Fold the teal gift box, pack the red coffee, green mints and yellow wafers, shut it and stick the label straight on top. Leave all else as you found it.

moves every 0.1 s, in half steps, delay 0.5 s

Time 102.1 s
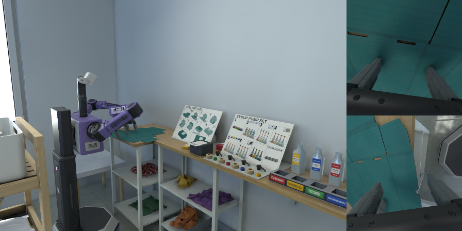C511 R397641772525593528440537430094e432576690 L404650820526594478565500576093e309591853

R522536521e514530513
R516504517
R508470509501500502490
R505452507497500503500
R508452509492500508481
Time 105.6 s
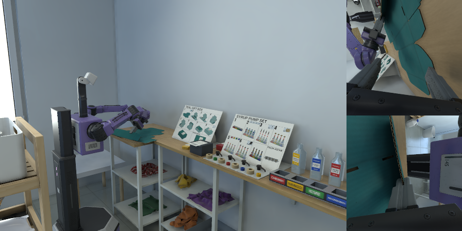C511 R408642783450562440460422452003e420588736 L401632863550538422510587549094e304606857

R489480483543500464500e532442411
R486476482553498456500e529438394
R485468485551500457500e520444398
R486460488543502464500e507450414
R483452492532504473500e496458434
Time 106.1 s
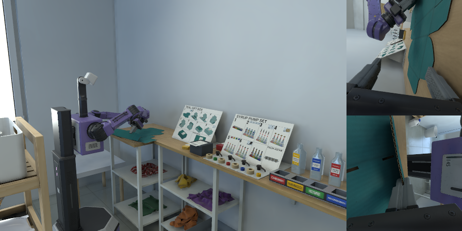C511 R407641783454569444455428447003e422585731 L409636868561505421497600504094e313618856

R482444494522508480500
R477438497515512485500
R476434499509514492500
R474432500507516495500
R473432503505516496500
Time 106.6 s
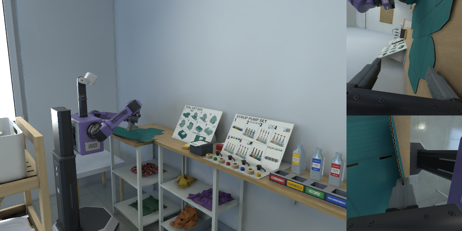C511 R404635779477594473439465429003e426575713 L409635868562505421497600504094e313618856

R473432503505518496500e469468489
R473432503505516496500e470472491
R480450500503512497500e478480494
hold
hold
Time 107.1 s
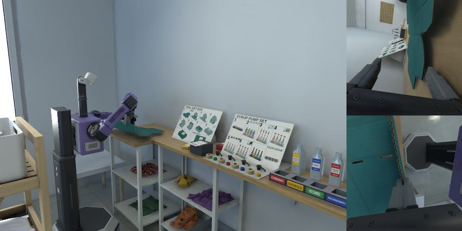C511 R399620779485598485430479432003e422565705 L409636868562505421497600504094e313618856

hold
R500500500
hold
hold
R499498498
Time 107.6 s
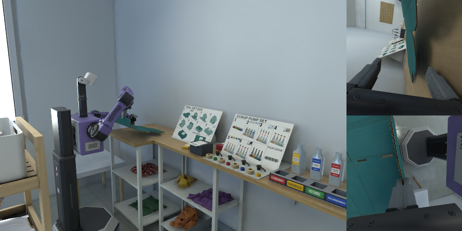C511 R395609779487599489423483439003e416560702 L409635868562505421497600504094e313618856

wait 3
L520500474
L539500449
Re501500502 L553500430e502496499
L557500428
L557500428
R498504501 L554500432500500500460
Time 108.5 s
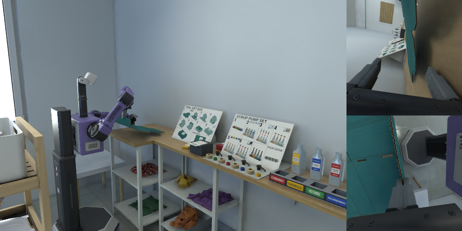C511 R395609779487599489423483439003e416560702 L409636868562505422497600504094e313617856

R497530499501500497500 L540498455502500495460
R497558497504500494500 L523496482504498490460
R497576497506500493500 L512496502506498484485
R497580497508500492500 L508496508506500482479
R497582497508500492500e523520497 L508498508507500482500
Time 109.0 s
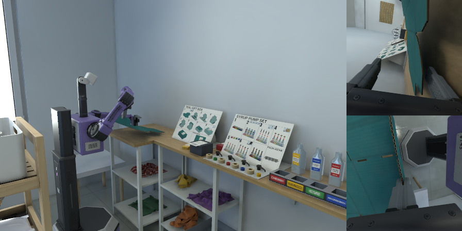C511 R395609779487599489423483439003e416560702 L421636853561505421497600504094e316616856

R496582495507500491500e520520502 L507498506508500483485
R496582495505500491500 L506498504508500483500
R497576497506500493500 L506498504509500485491
R497552497 L503500503506500489500
R498524496501498497500
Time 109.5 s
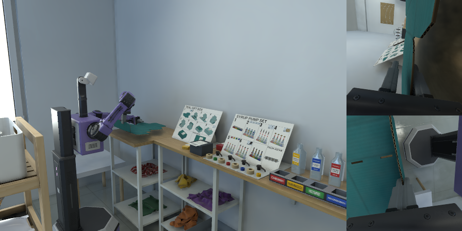C511 R394621779491599493422488439003e419562701 L425635849562503422505600507024e318617855

hold
L502498504501498497500
R507506501 L504502505515498483500
R514506507500498500500 L507500506528500464500
R520506511501498497500 L502478504536500452500
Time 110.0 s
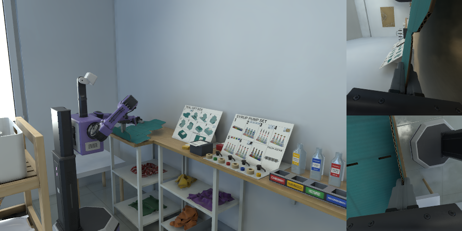C511 R393639779497600499421497439003e422565702 L427635850562500421518597514006e320619854

R521506513 L495452498539500449500
R521508515 L485436491541498448500
R521508515499500498500 L478434483543500447500
R515510511503500497500 L464442472545500446500
R509510507506500493500 L453448461544500445500
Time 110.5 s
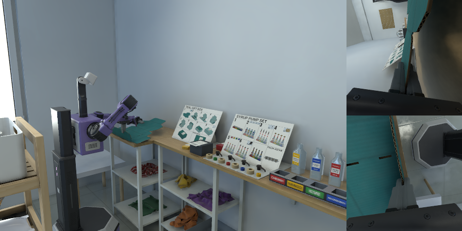C511 R394639779499600499421499438003e422565702 L427635850562500421527594522006e321620854

R503510503507500491500 L440456451544502445500e414496517
R503512501509500490490e500498496 L433464444544504445500
R503512501508500488500e500498494 L429476441544504445500
R503512503508500488500 L429486441543502447500
R506512504509500490500 L433498444542502450500
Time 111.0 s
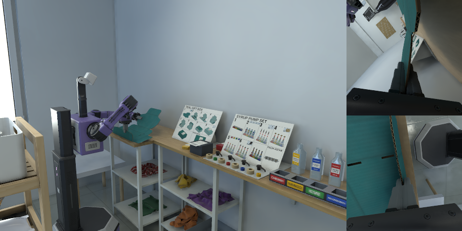C511 R398639782500600500422500438004e422566703 L422621847563500422563559551006e309614857

R507512506507500491500 L439504448539502453500
L459506465526502469500
hold
L498504496504502498500
hold
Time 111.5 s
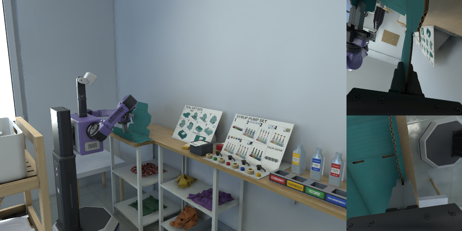C511 R397639781505600505422507438003e422565702 L408614836563500422577511562006e293615859

hold
R503510503 L492518491504502498500
R499510498 L476532480507502495500
L466536471508502492500
L466530471508500492500
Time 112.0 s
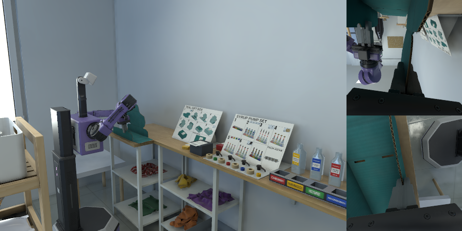C511 R397639781508599507422510438002e421564701 L399614829563499422577482562006e282616858

L472532475508500494500
L479532481505500496500
L488526488503502501500
hold
L505514502
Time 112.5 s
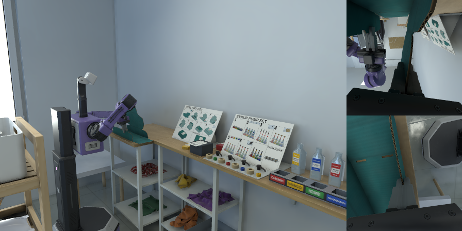C511 R396639781510599508422512439002e421564701 L394618825562499422575473560006e276617857

L508512503498500505500
L508512503
hold
hold
hold
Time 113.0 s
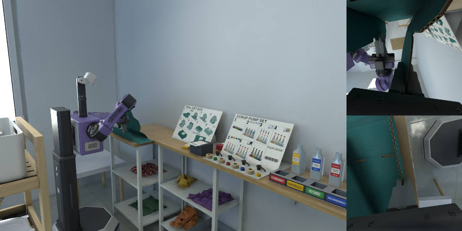C511 R396639781510599508422513439002e421564701 L389621821562499421574467559006e273618855

hold
L508512503
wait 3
L511510506495500509500
L525500518486500519500
L544488531476500532500
L560482544468500542500
L567484550466500547500
L572492552463500551500
L573500554463498551500
L572508552465498550500
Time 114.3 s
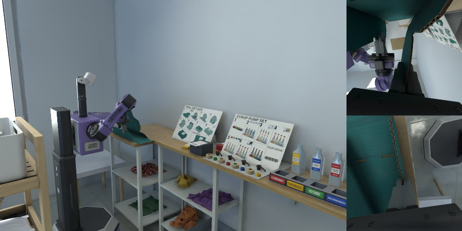C511 R396639780510599508422513439002e421564701 L390620822562499421575470559006e273618856

L567516550466498547500
L560522544467500545500
L551524537471500538529
L535522526479500528500
L516518523486498519522
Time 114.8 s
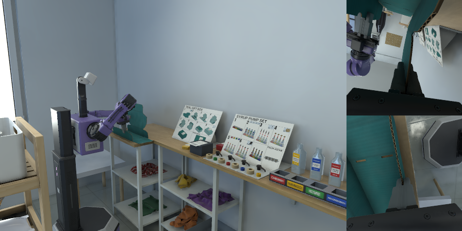C511 R396639781509599508422512439002e421564701 L404616832561499421578512561006e288615859

L475512554494498511500
L438508589499500507540
L417510602510502504540
L418520583525506502522e468498502
L426532546546510502500
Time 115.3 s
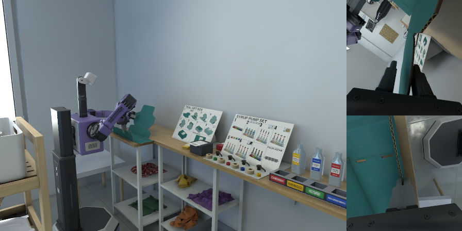C511 R396639781509599508422512439002e421563701 L416620842561499421569550553040e303615858

L433542517564516501500
L437546501574518501500
L439550495579520501500
L443554494580518505500
L453558492578518510500
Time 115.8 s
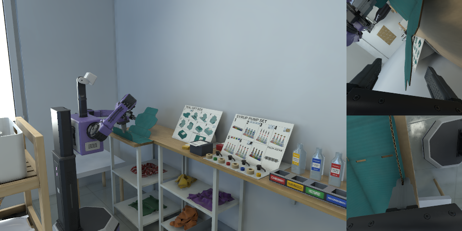C511 R396639781509599508422512439002e421564701 L403623857561506421567550555092e297614859

L470572485574516521500
L487578479568512528500
L497560484546506522500
hold
hold
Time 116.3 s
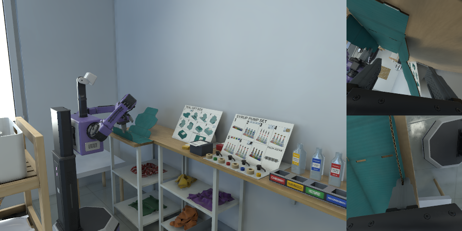C511 R396639781509599508422512439002e421564701 L387634858550554432575513565092e284608858

hold
L503502501
hold
hold
L504504500
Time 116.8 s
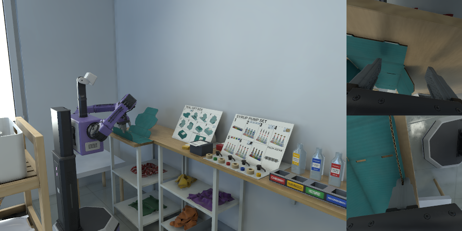C511 R396639781509599508422512439002e421564701 L384646855536582455578499562092e283606857

Le505508502
L505504502
hold
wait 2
L522502471
L539504442501500502473
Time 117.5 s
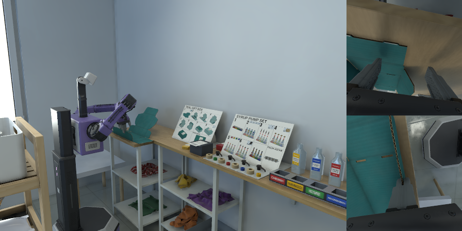C511 R396639781509599508422512439002e421564701 L384646855536582455579499562092e284606857

L532500428
L509494435500500500461
L487488445
L482484447498502501494
L493488442
L510490441
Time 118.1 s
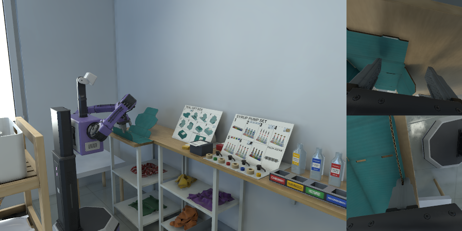C511 R396639781509599508422512439002e421564701 L388647849536582455579500562074e287605858

L523496440
L528504443500500500500e529498503
L535514450
L535522465499500498504
L499518503
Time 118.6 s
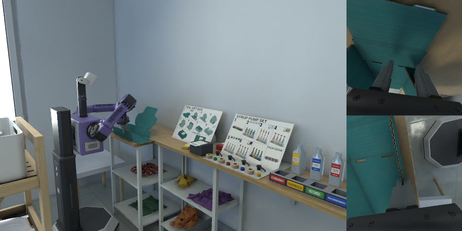C511 R396639781510599508422512439002e421564701 L387644835535582455579500562045e284604857

L451512543500500500513
L409506567
L389506566500500500530
L383506547
L389506525
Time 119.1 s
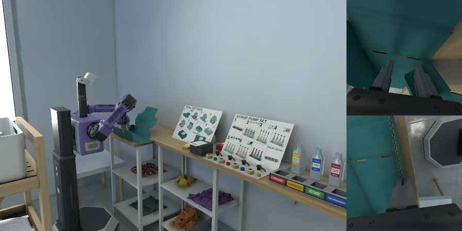C511 R396639781510599508422512439002e421564701 L393645824535582455579500562049e290603858

L424502510
L464502502499502503500
L492502501
hold
hold
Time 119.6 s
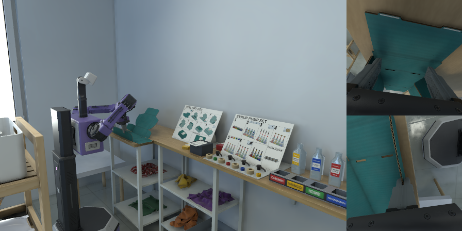C511 R396639781509599508422512439002e421564701 L372647836536582456578499562092e266610853

hold
hold
L501500502
L500500504
hold
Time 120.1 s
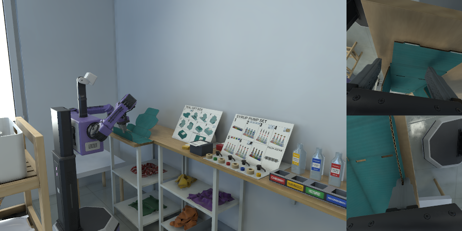C511 R396639781509599508422512439002e421564701 L365647836536582455579500562092e262611851

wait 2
L520500481
L536500461
L540502455500502500500
L534502468
L536500498
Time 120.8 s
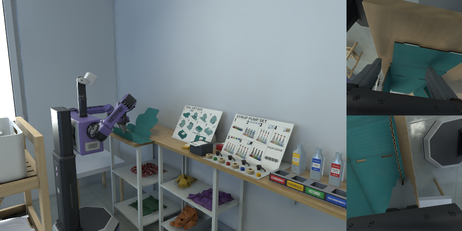C511 R396639781509599508422512439002e421564701 L364647837535582455579500561092e262611851

L543498519500500500480
L547498519e545492514
L547496504500500500466e542496513
L553484493e550488511
L561474485499498498518
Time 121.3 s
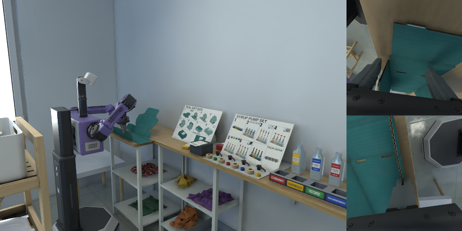C511 R396639781509599508422512439002e421564701 L371647829535582455579500561092e269608854

L557478476
L544492466500498500492
L532506463500500500500
L523514462500500500507
L518520466
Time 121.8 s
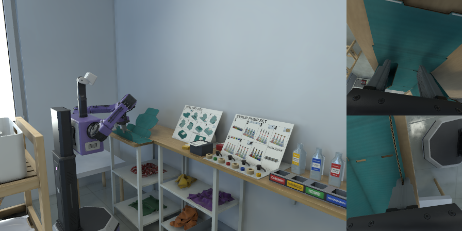C511 R396639781510599508422512439002e421563701 L382645831534582455580500560057e281605857

L513522469499500498523
L508518479
L502510490498500501500
hold
hold
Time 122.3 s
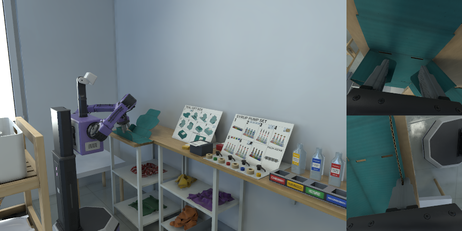C511 R396639781510599508422512439002e421563701 L390644823535582455579500561073e288603857

L503502501
hold
hold
L500502504500500500460
L488502523500500500460
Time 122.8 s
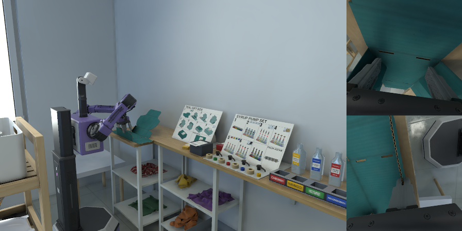C511 R396639781510599508422512439002e421563701 L391646820535582454579500561094e289603858

L470502543503500501468
L455498567507500506500
L448490576514500512509e461504495
L459472567529500522500
L478454546542500532500
L503436523549500540500
L525426507550500542528
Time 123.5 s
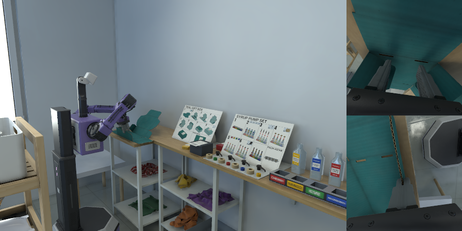C511 R396639781510599508422512439002e421563701 L389647823535582455579500561056e287604857

L552424495537500536500
L571432487521500530500
L558456488510500518500e592456465
L531480496
L509496501501500502500
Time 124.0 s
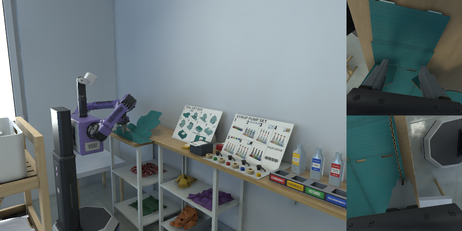C511 R396639781510599508422513439002e421564701 L382638835516596479579500561080e293592855

hold
hold
L519514509493502509500
L532524515487502516500
L530536514489500515500
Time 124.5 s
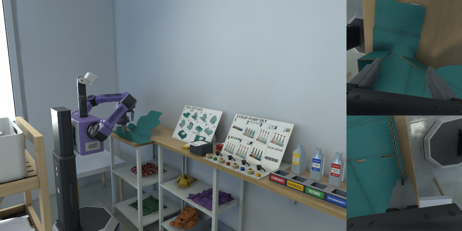C511 R396639781510599508422512439002e420563701 L392626834499600492579506561093e310582849

L516538506
L497526497500500500500
L484508487
L478498483502500495500
L475496482502500495500
